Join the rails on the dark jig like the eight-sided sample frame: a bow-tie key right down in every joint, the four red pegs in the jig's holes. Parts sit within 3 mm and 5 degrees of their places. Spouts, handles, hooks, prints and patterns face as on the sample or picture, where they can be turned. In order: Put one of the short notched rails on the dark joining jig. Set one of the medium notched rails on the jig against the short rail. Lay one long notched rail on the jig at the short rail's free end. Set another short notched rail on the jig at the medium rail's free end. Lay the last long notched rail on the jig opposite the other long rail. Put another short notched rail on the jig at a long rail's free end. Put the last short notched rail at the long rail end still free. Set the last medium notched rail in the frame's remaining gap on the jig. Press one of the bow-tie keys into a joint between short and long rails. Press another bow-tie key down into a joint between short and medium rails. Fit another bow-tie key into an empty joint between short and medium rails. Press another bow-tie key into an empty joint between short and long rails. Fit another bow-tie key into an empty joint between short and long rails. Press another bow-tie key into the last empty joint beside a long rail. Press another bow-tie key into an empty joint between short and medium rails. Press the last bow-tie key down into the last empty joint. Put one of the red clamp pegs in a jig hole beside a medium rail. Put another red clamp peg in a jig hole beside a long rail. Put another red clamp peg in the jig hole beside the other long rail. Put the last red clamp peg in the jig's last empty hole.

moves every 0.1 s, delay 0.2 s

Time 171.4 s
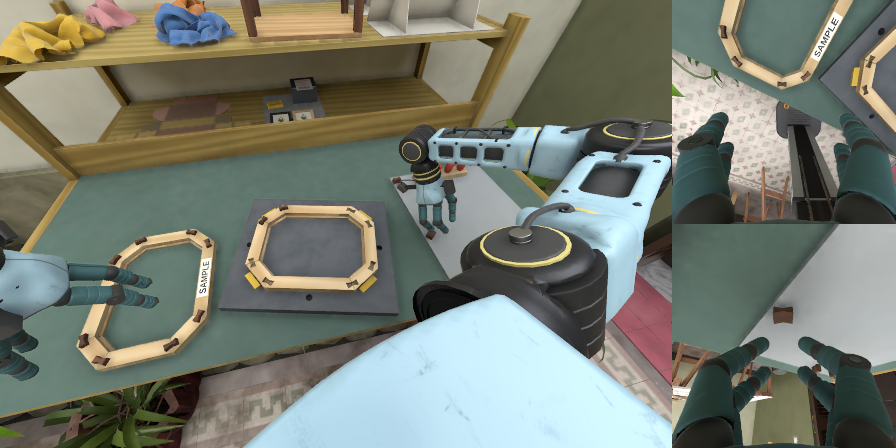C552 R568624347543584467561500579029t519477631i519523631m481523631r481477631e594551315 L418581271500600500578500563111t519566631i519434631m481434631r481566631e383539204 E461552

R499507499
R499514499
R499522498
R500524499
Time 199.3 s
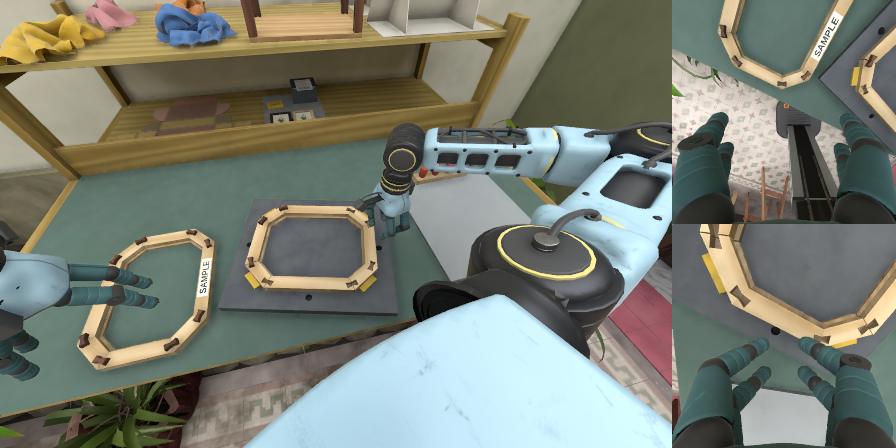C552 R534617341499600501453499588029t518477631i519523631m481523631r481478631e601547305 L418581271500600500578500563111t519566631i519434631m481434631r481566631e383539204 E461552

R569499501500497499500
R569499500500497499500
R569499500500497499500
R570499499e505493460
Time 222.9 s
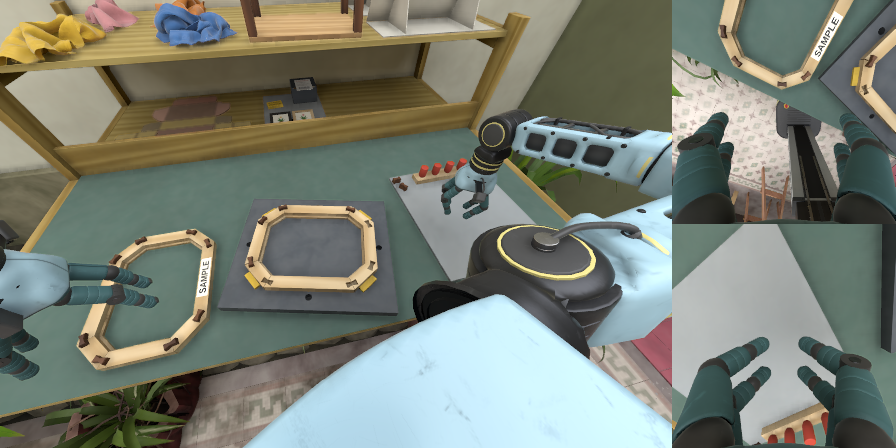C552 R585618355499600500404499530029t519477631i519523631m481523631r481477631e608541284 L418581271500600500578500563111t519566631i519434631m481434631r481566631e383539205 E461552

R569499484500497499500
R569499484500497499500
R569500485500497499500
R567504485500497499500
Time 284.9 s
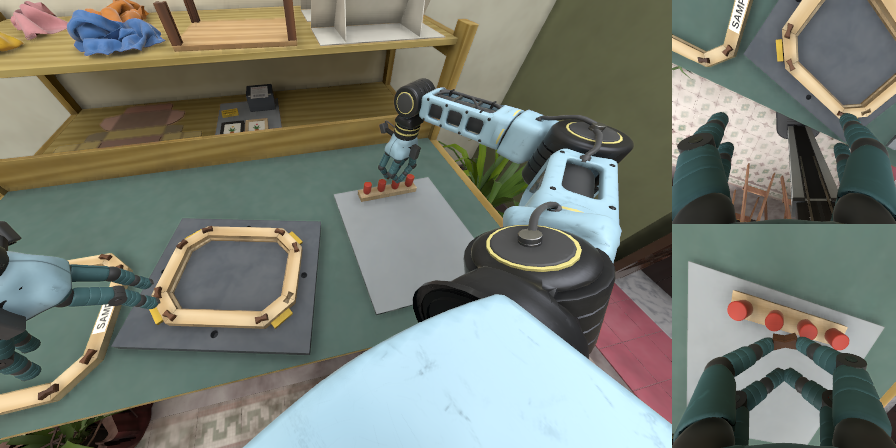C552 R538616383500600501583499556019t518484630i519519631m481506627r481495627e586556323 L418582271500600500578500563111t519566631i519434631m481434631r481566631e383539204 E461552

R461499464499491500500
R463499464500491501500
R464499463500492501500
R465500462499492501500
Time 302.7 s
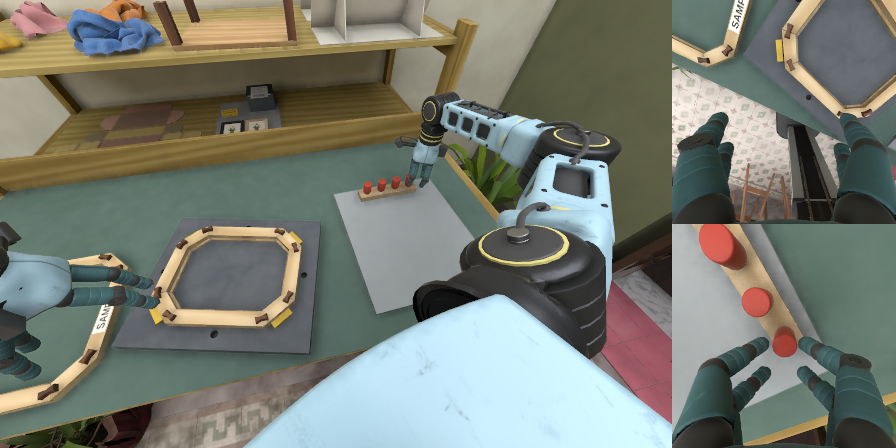C552 R562627395500600500526500596028t518478631i519522631m481522631r481478631e585558323 L418582271500600500578500563111t519566631i519434631m481434631r481566631e383539204 E461552

Rm500495500r500505500
Rt500500499i500499499r500505500
Rt500505499i500493498m500495499r500505499
Rt500514495i500479492m500484493r500516493
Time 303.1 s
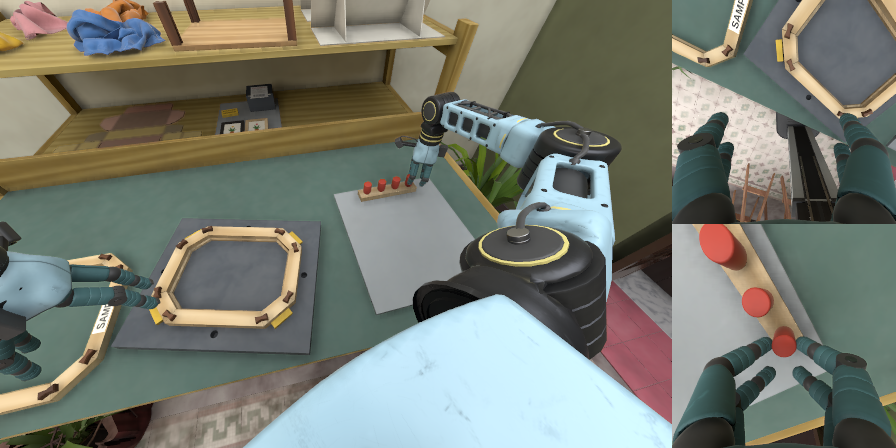C552 R562627395500600500526500596022t518481631i519520632m481516631r481484631e585558323 L418582271500600500578500563111t519566631i519434631m481434631r481566631e383539204 E461552

Rt500522490i500468484m500473485r500526485
Rt500523489i500465481m500474484r500526484
Rt500523489i500465480m500479487r500521487
R500497498i500464480
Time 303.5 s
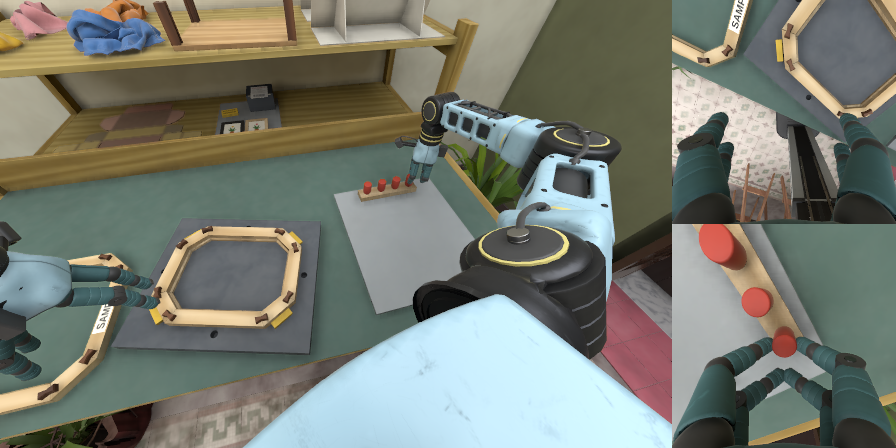C552 R562627395500600500526500596018t518484630i519518631m481505627r481495627e585558323 L418582271500600500578500563111t519566631i519434631m481434631r481566631e383539204 E461552

R500491498t500520491i500467483m500483490r500517490
R499482498t500514495i500476490m500491496r500509496
R498467497t500510497i500481493m500496499r500504499
R496454495500499500500
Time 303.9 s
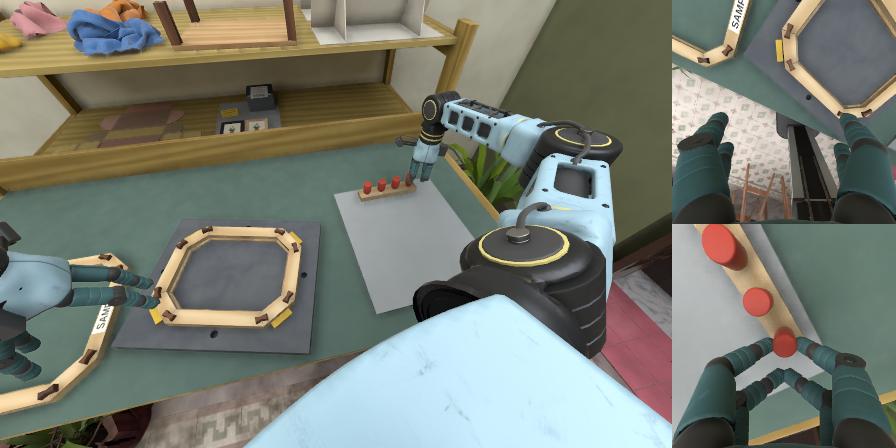C552 R562625395500600500526500597018t518484630i519518631m481505627r481495627e586557323 L418582271500600500578500563111t519566631i519434631m481434631r481566631e383539204 E461552

R486455485500497500500i500481493r500505498
R475465474500495501500t500513495i500479491m500492496r500508496
R464480462499493500500t500515494i500476489m500490494r500510494
R456491455499492500500t500517493i500474488m500488493r500513493
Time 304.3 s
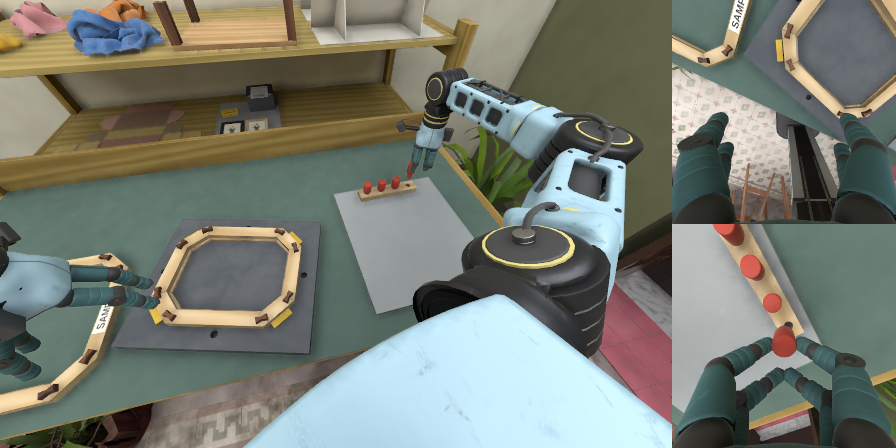C552 R558611391500600501523499597019t518483631i519518631m481506628r481494628e589554320 L418582271500600500578500563111t519566631i519434631m481434631r481566631e383539204 E461552

R451497450499491500500t500518493i500471486m500486492r500515492
R449499448499490501500t500520491i500468483m500483490r500517490
R449500448499490501500t500521491i500467482m500482489r500519489
R449500448499490501500r500518489
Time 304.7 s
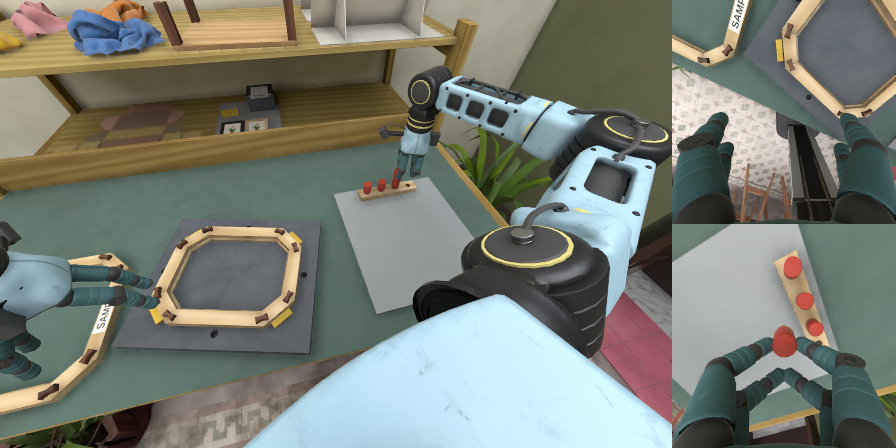C552 R542608376501600501513499599018t518484631i519518631m481505627r481495627e592551317 L418582271500600500578500563111t519566631i519434631m481434631r481566631e383539204 E461552

R449500448499491501500
R449500448499491501500i500467483
R449500448499491501500
R449500448499490501500
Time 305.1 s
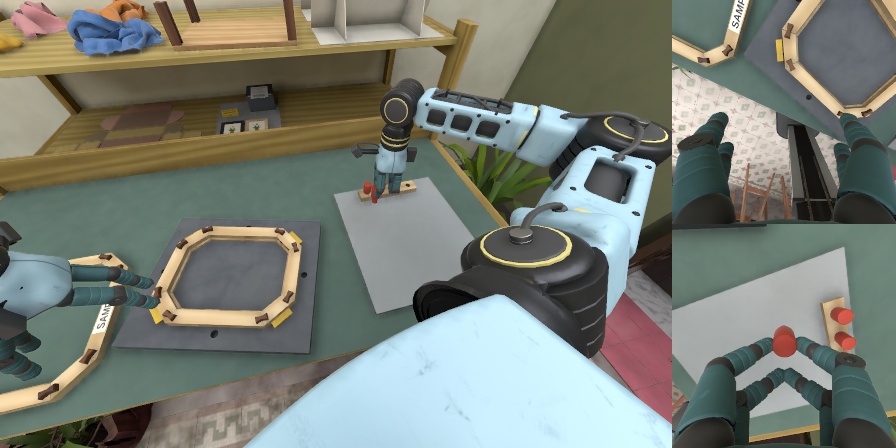C552 R525608359500600501502499600018t518484631i519518631m481505627r481495627e591552319 L418582271500600500578500563111t519566631i519434631m481434631r481566631e383539205 E461552

R449500448499490501500
R449500449499490500500e467523524
R449500449500490500500t500520491i500468483m500483490r500517490e460524525
R449501449500490500500e453523525
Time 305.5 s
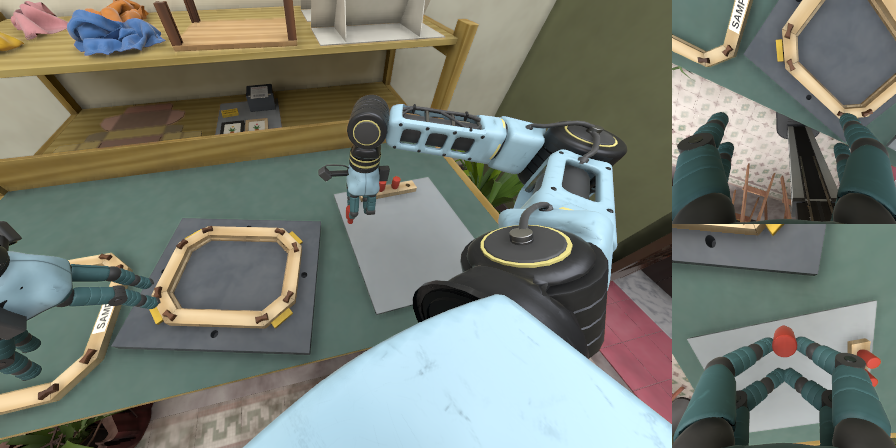C552 R508609341500600500491500600018t518484631i519518631m481505627r481495627e582559325 L418582271500600500578500563111t519566631i519434631m481434631r481566631e383539205 E461552

R451509450500491501500
R455518454499492501500t500518493i500471486m500485492r500514492
R463526461499493501500t500520491i500468483m500483490r500517490
R472530470499494501500
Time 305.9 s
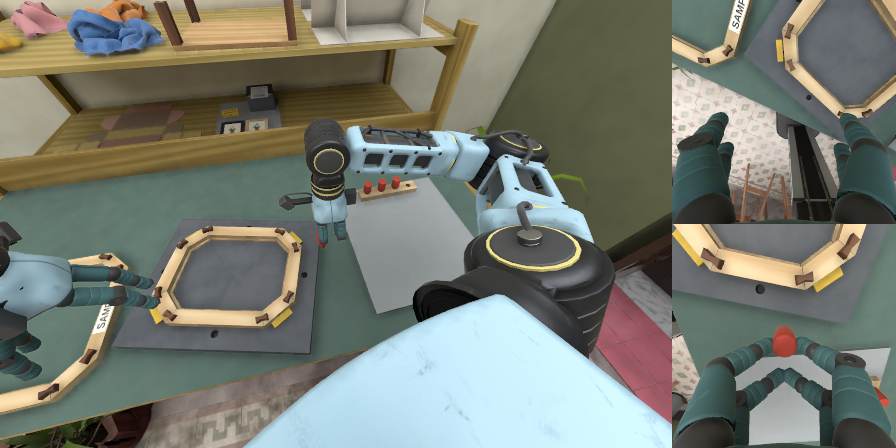C552 R491611325500600501480499598018t518484631i519518631m481506627r481495627e566567333 L418582271500600500578500563111t519566631i519434631m481434631r481566631e383539205 E461552

R483524481
R491516490500498501500
R497507496
R500503498t501514495i500475489m500490495r500510495
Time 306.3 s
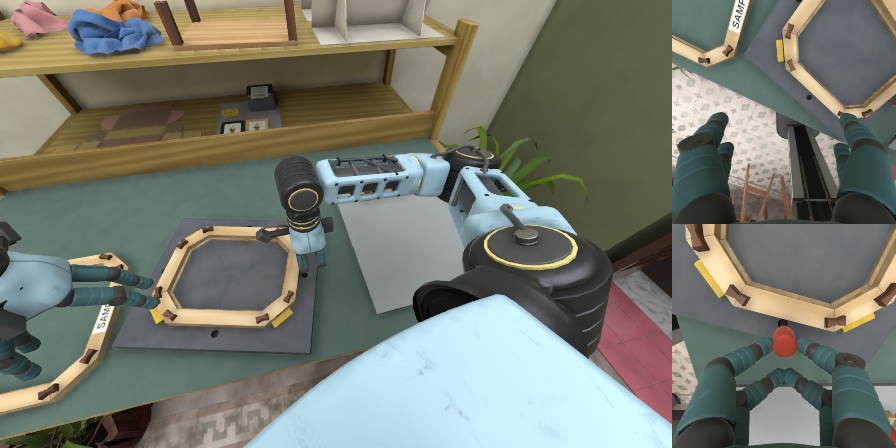C552 R483620317500600500474500597018t518484631i519518631m481506627r481495627e557574334 L418582271500600500578500563111t519566631i519434631m481434631r481566631e383539204 E461552

Rt501509498i500483494m500498499r500502499
hold
Rt500510497
Ri500484494
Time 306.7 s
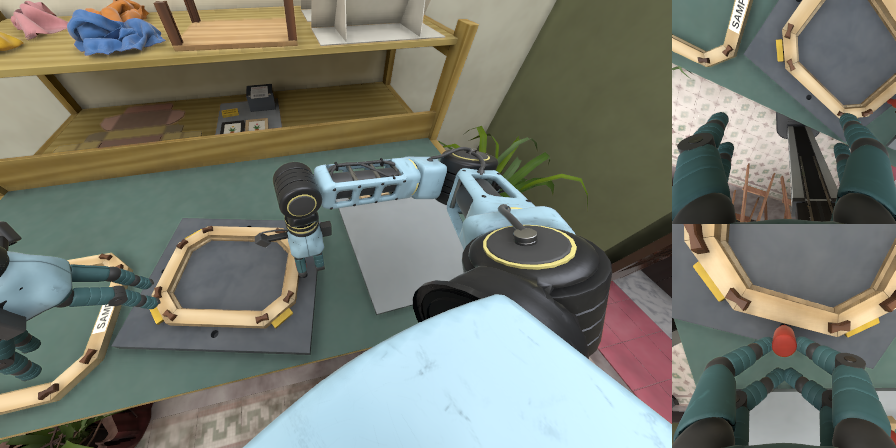C552 R483621317500600500474500597019t519483631i519518631m481507628r481494628e557574334 L418582271500600500578500563111t519566631i519434631m481434631r481566631e383539204 E461552

hold
Rt500509496i500485494m500498499r500502499
R501500500t500509497i500485495
Rr500501499
Rt500510497i500484494m500497499r500503499
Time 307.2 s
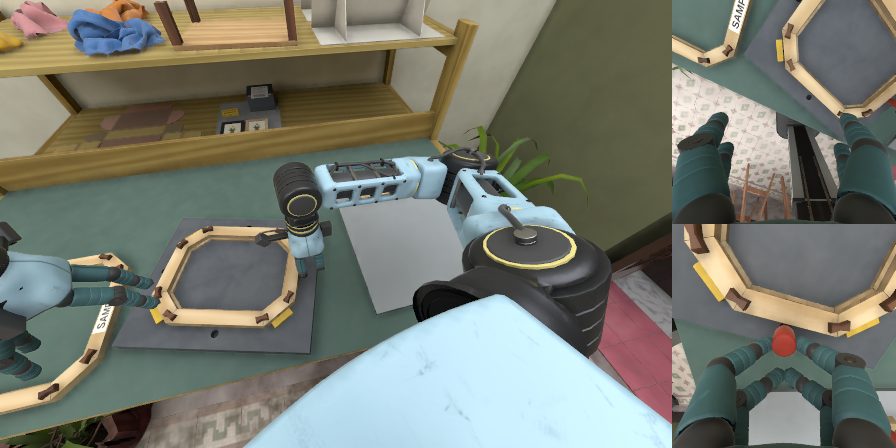C552 R483621317500600500474500597019t519483631i519518631m481507628r481494628e557574334 L418582271500600500578500563111t519566631i519434631m481434631r481566631e383539204 E461552

hold
R501499499
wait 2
R501504500
R502508500500500499500
R502510499
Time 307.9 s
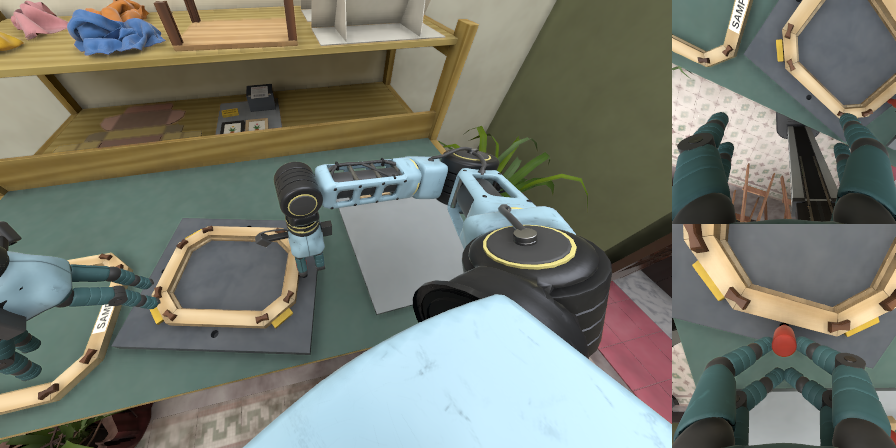C552 R483621317500600500474500597019t519483631i519518631m481507628r481494628e558574334 L418582271500600500578500563111t519566631i519434631m481434631r481566631e383539204 E461552

R501508499
R500507499
R500507499
R501509499
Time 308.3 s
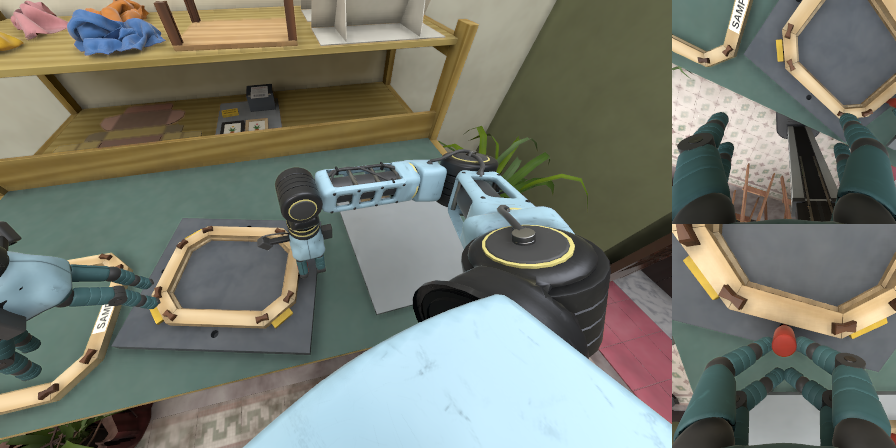C552 R484624317501600500474500597019t519483631i519518631m481507628r481494628e558575333 L418582271500600500578500563111t519566631i519434631m481434631r481566631e383539204 E461552

R501511499
R501512499t500511496i501482493m500495498r500505498
R501512500t500513495i501479491m500492496r500508496
R501511500t500515494i501477490m500490495r500510495
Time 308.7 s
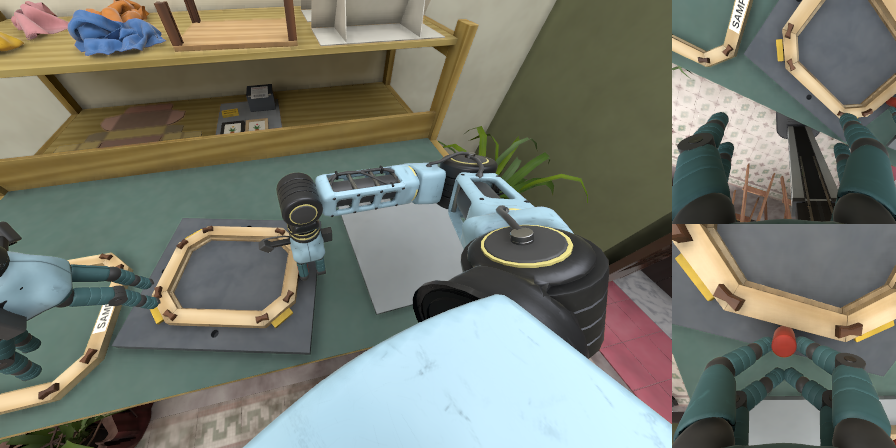C552 R483627317500600500474500597019t519483631i519518631m481507628r481494628e558576333 L418582271500600500578500563111t519566631i519434631m481434631r481566631e383539205 E461552

R501510499t500517493i501474488m500487493r500513493
Rt500520492i501470485m500484491r500516491
R501508500t500522490i500467483m500481488r500519488
R501508500t500522490i500466482m500480487r500520487
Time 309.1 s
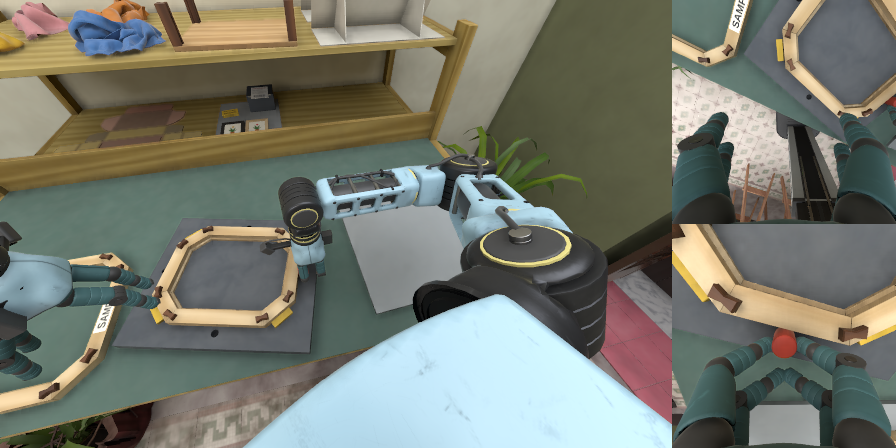C552 R483629317499600500474500597018t519484630i519518631m481506627r481495627e558577333 L418582272500600500578500563111t519566631i519434631m481434631r481566631e383539205 E461552

hold
Rt500523490i500465481m500480487r500520487
Rm500479487
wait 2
R501505500t500512496i500481493m500489494r500511494
R501502500t500501500i500501500m500501500r500501500
R501500500t500498500i500502500m500502500r500498500
R500499500t500496500i500504500m500504500r500496500
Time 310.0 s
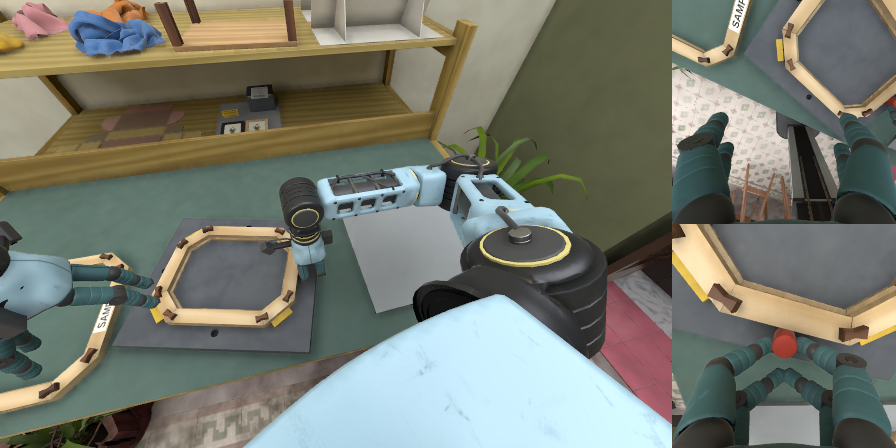C552 R483629317499600500474500597019t519483630i519519631m481506627r481494627e558577333 L418582272500600500578500563111t519566631i519434631m481434631r481566631e383539205 E461552

Rt500495500i500505500m500509501r500490501
R501498499t500494500i500504500m500511502r500488502
Rt500496500i500501500m500511503r500489503
Rt500500501i500499500m500508502r500492502
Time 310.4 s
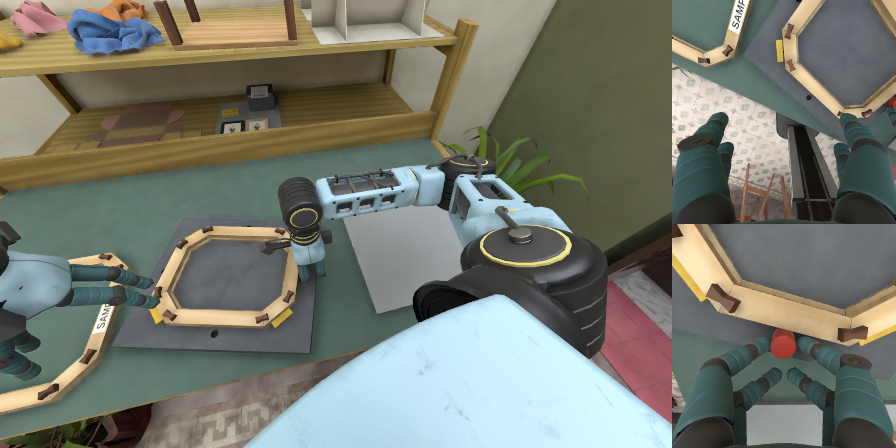C552 R484628317500600500474500597030t519477631i519524631m481514628r481486629e558576332 L418582271500600500578500563111t519566631i519434631m481434631r481566631e383539204 E461552

hold
Rm500503501r500497501
R500496499
R500489499
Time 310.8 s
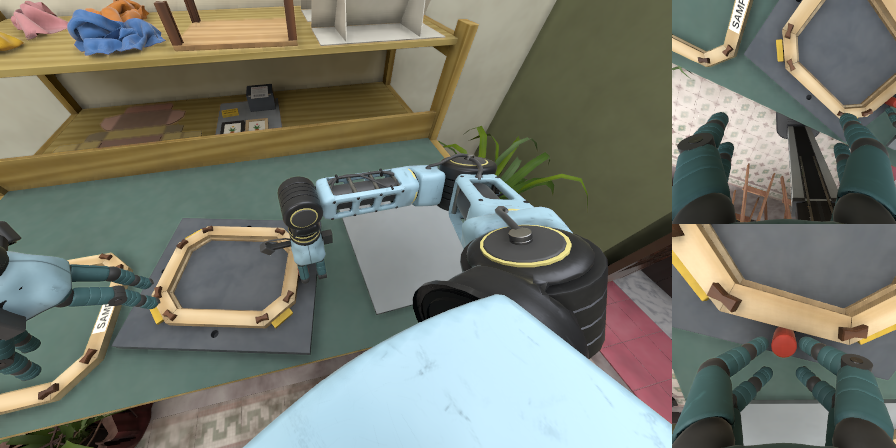C552 R484628317501600500474500597030t519477631i519523631m481522630r481479631e558576333 L418582271500600500578500563111t519566631i519434631m481434631r481566631e383539204 E461552

R502479501r500499500
R506471505
R515472515
R526481528
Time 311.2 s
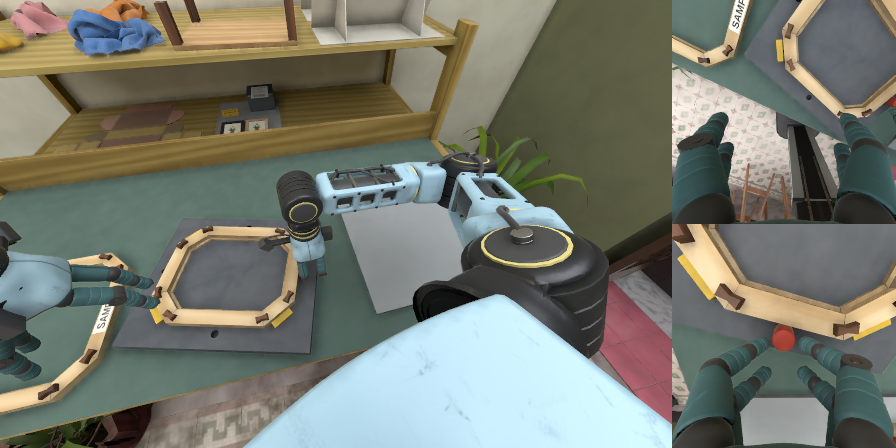C552 R484622318500600500474500597029t519477631i519523631m481523631r481477631e559574333 L418582271500600500578500563111t519566631i519434631m481434631r481566631e383539204 E461552

R536491540
R543497548
R546499551
R547500552
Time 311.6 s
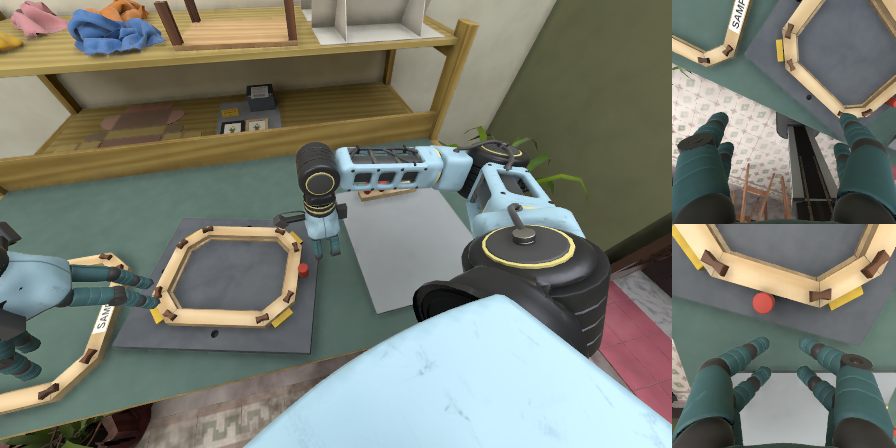C552 R495618330500600500474500597029t519477631i519523631m481523631r481477631e571567331 L418582271500600500578500563111t519566631i519434631m481434631r481566631e383539204 E461552

R546499552
R546500552
R546499551
R546499552501500500500
